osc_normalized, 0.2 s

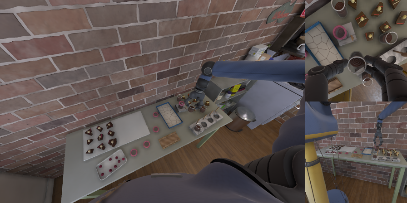R 627 -466 167, 1 0 -100, -33 -94 0, 43, tips 0 -33 176, 15 32 177, -15 33 178. Base. Camera 133 -25 888, 64 -12 -76, -19 -98 0

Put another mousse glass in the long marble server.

[-0.193, -0.155, 0.123, 0.002, 0.002, -0.345, 0.63, 0.000, 0.000, 0.000, 0.000, 0.000, 0.000, 0.000, 0.000, 0.000, 0.000, 0.000, 0.000]
